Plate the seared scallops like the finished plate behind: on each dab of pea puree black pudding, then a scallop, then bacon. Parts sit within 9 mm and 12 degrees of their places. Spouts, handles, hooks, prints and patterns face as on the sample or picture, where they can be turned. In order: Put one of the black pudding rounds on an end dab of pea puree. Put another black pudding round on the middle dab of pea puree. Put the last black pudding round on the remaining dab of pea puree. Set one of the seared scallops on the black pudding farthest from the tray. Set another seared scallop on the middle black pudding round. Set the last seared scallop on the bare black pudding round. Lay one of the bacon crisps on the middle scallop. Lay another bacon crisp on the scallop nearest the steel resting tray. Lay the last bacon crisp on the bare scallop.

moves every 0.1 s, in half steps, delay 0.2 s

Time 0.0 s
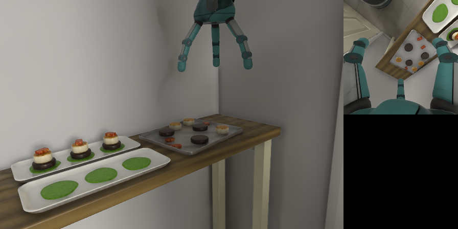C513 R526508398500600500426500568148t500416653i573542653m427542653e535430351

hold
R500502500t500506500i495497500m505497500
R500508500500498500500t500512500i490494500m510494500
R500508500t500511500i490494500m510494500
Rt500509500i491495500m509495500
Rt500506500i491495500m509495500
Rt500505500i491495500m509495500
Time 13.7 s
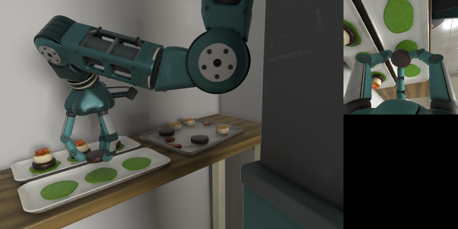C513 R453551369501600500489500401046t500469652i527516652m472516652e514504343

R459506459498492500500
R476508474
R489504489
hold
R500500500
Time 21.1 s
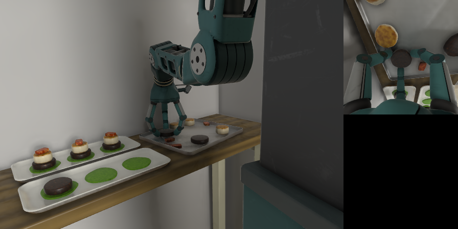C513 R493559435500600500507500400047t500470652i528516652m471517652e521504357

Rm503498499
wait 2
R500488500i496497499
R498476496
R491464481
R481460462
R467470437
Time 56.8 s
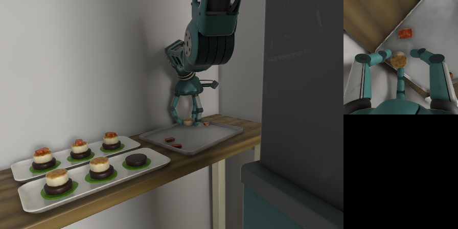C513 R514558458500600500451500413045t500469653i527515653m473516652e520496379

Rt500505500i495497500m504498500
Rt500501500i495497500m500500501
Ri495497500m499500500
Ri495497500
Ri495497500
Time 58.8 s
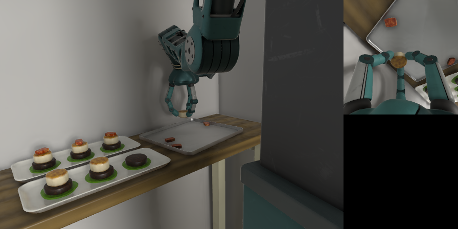C513 R507548444500600501454501411034t500473652i518510652m475514652e520501366

R455502404498492500500
R455502404498492500500
R453500404500492502500m504496499
R455500404500494502500m504496499
R455502402498494500500i498498499m504496498
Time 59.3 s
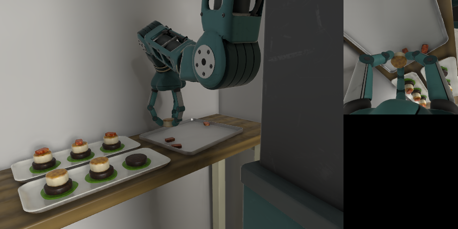C513 R494548416500600501461501408034t500473652i518510652m475514653e524505348

R455502404498492500500i498498499m504496498
R453500404498492500500m504496498
R457500411498494502500m504496499
R460500417498496502500m504496499
R467502431498496500500i498498499m504496498
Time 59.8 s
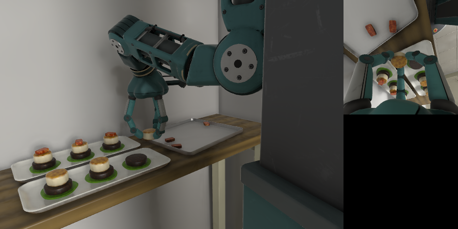C513 R483548393500600501466501406034t500473652i518510652m476514652e531505340

R475502454i498498499m504496498
R486502475i498498499m504496498
R493500489m504496499
Rm504496499
Rm504496499
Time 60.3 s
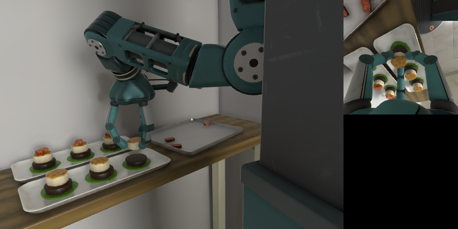C513 R477548381500600501468501405034t500473652i518510652m476514652e532505340

Ri498498499m504496498
Ri498498499m504496498
Ri498498499m504496498
Ri498498499m503496498
Rm503496499
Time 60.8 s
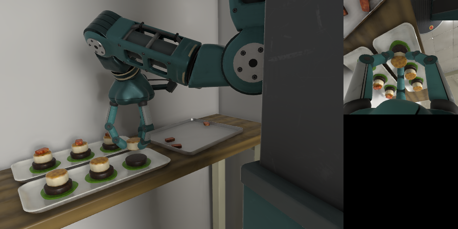C513 R477548381500600500468500405034t500473652i518510652m476514653e531505340

R500508500m504496499
R500520500m504496499
R500526498i498498499m504496498
R500524498m504496498
R500518500m504496498
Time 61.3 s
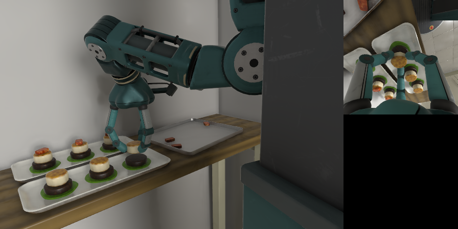C513 R477552381500600500468500405034t500473652i518510652m475514653e532505340

Ri498498500m503496499
Ri498498500m503496499
Ri498498499m503496498
Ri498498499m504496499
R500500500498498500500t500502499i499499499m502498499
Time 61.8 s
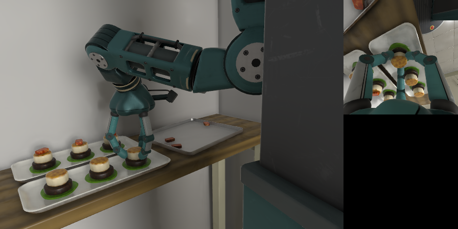C513 R477554381500600500468500405034t500473652i518511653m475514652e532505340

Rt500501500i500500501m500500501
Rt500499500i501501500m499500500
R500498500t500498500i502501500m498501500
Rt500497500i502501500
Rt500497500i503502500m498501500
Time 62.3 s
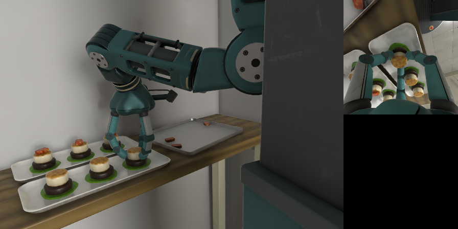C513 R477554381500600499469500405037t500472653i519511653m474515653e532505340

R500496500t500493500i510506500m494504500
R500492500t500495500i510506500m495503500
R500482500m498501500
R500472500
R500470500
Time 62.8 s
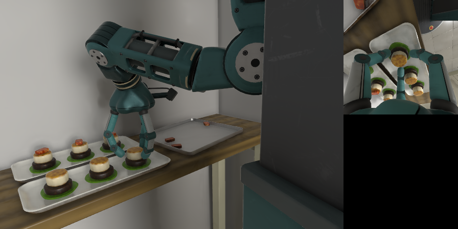C513 R477552381500600500469500405053t500465653i530517653m469518653e532505340

R500476500
R500484500
R498492500
hold
R500500500
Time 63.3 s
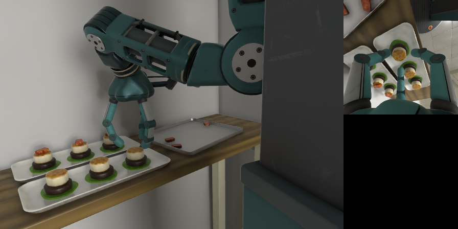C513 R477547381500600500469500405054t500465653i531518653m470518653e531505341

hold
Rt500497500i502501500m498501500
Rt500486504i512507503m488507503
Rt500470504i527516503m473516503
Rt500461501i536521500m464521500
Rt500469496i530517496m470517496
Rt500480495
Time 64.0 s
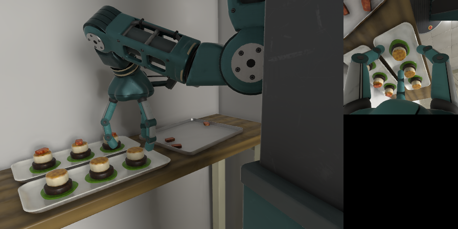C513 R477547381500600500469500405113t500435657i556532657m444532657e531505341

Rt500490497
hold
Rt500499500
Rt500504500i499499500m501499500
R502500504t500513500i494496500m506496500
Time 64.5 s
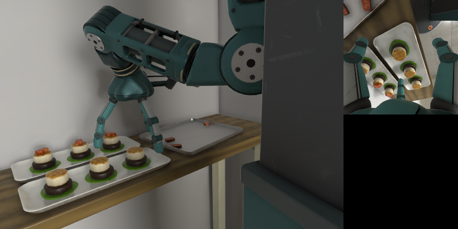C513 R477547381500600500469500405148t500414652i573542652m428542652e531505341

R505500512t500513500i489494500m511494500
R510500523t500510500i490494500m510494500
R516500533502498500500t500506500i490494500m510494500
R521498544502496500500t500505500i490494500m510494500
R528498552500494500500t500505500i490494500m510494500
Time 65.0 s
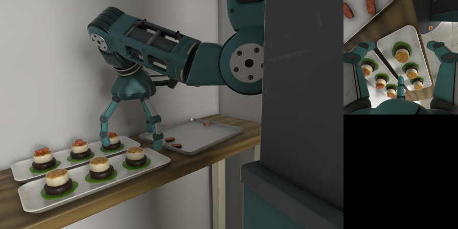C513 R479547386500600500469500405122t500430653i560535653m440534653e531505340

R530498560500492500500t500506500i490494500m510494500
R531498567502492500500t500507500i490494500m510494500
R531500567502492500500t500508500i490494500m510494500
R533500567500492500500t500509500i490494498m510494498
R533500567500492500500t500509500i490494493m510494493
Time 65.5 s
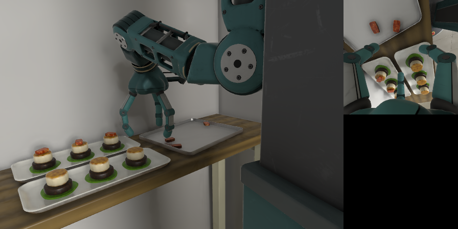C513 R488546403500600499477499403087t500442653i543525653m458524653e529505341

R531502567502492500500t500509500i490494489m510494489
R528516558502494500500t500509500i489494487m511494487
R524530548502494500500t500512493i492495491m508495491
R516540531502494500500t500512488i497498495m503498495
R507540517t500511486i498499498m502499498
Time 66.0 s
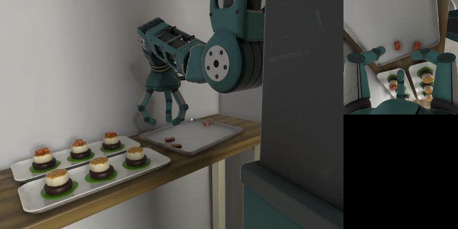C513 R495550418500600499482499402054t500456651i527516638m473516638e526505346

R502532506502498500500t500509491
R502522500t500503501i496498498m504498498
R502514498500498500500t500497504i499500500m501500500
R500506500t500501498
Rt500504495
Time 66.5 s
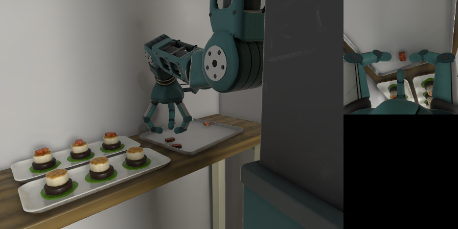C513 R496557420499600500485500401042t500467642i524514636m476514636e526505345

Rt500502497i498499499m501499499
R500500500t500498500i501500500m499501500
Rt500501499
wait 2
R500514496
R501526492500500498500
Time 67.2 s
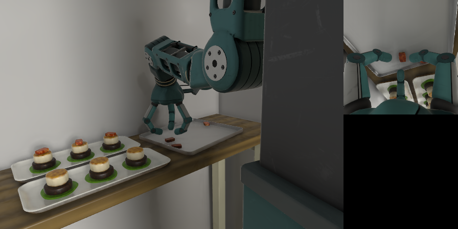C513 R496558420499600500485500401042t500470636i525515636m475515636e526505345

R502526494
R500520496
R500512498
hold
hold
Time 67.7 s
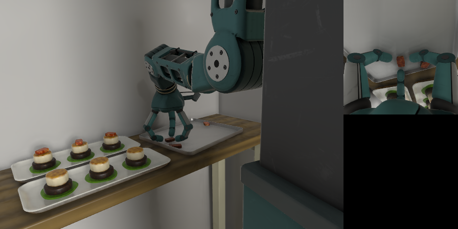C513 R496563419500600500485500401042t500471636i525515636m475515636e526505345

Rt500505500i496498500m504498500
hold
Rt500505500i496498500
Rt500503500i496498500m504498500
Rt500503500i496498500
Rt500503500i496498500m504498500
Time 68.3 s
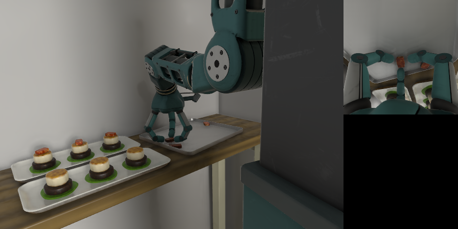C513 R496563419500600500485500401032t500476636i521512636m478512636e526505344

Rt500503500i496498500m504498500
Rt500503500i496498500m504498500
Rt500504500i496498500m504498500
Rt500504500i496498500m504498500
Rt500499500i499500500m500500501
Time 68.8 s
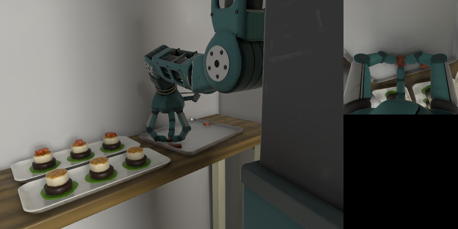C513 R496563419500600500485500401021t500481636i516509636m484509636e526505344

Rt500501498i497498498m501499499
hold
Rt500501499
hold
hold
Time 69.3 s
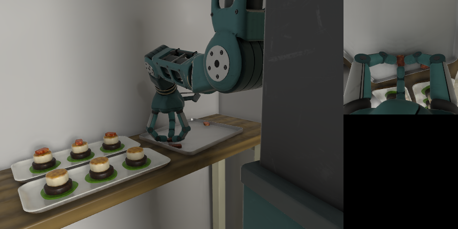C513 R496563419500600500485500401019t500481636i515509637m485509636e526505345

R500486500
R500470500
R496448496
R487432485500496500500
R467438457500494500500
R449460430500492500500
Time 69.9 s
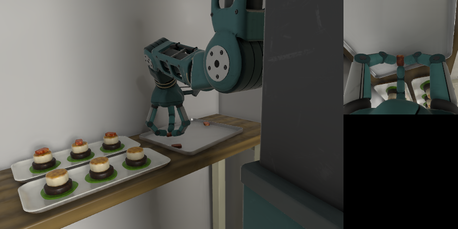C513 R496555418500600500485500401019t500481636i515509637m485509636e526505344

R438482415500492500500
R432494411498492500500
R432500411498492500500
R432502411498492502500
R432502411498492502500
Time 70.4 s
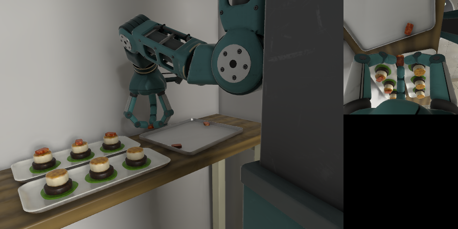C513 R481547399501600501493501400019t500481636i515509637m485509636e530505341

R432502411498492500500
R436502417498492500500
R441500425498494502500
R458500445498496500500
R473500464
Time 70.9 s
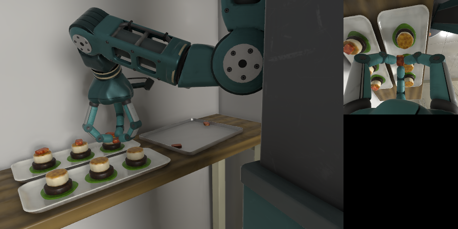C513 R464547376500600501500501400019t500481636i515509637m485509636e525505342

R487500483
R494500496
hold
hold
hold
